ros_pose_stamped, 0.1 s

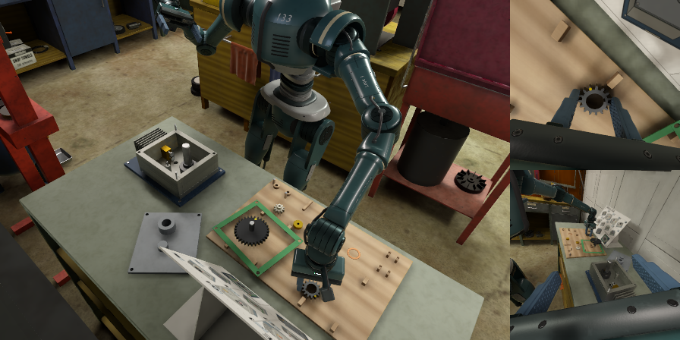R 307 -212 347, 26 93 -26, 90 -14 41, 110. L 480 577 26, 0 1 -100, 61 -79 -1, 47. Base. Camera 869 782 800, -49 -54 -69, -76 65 3
right_pose: {position: {x: 0.3070, y: -0.2125, z: 0.3465}, orientation: {x: -0.512, y: -0.604, z: -0.554, w: 0.256}}
right_gripper: {position: 0.1100}
left_pose: {position: {x: 0.4805, y: 0.5770, z: 0.0263}, orientation: {x: -0.947, y: -0.321, z: 0.001, w: 0.003}}
left_gripper: {position: 0.0473}
base: {forward: 0.0000, left: 0.0000, turn_left: 0.000}

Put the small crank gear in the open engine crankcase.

right_pose: {position: {x: 0.3067, y: -0.2126, z: 0.3466}, orientation: {x: -0.512, y: -0.604, z: -0.554, w: 0.256}}
left_pose: {position: {x: 0.4807, y: 0.5778, z: 0.0533}, orientation: {x: -0.958, y: -0.287, z: -0.011, w: 0.002}}
left_gripper: {position: 0.0414}
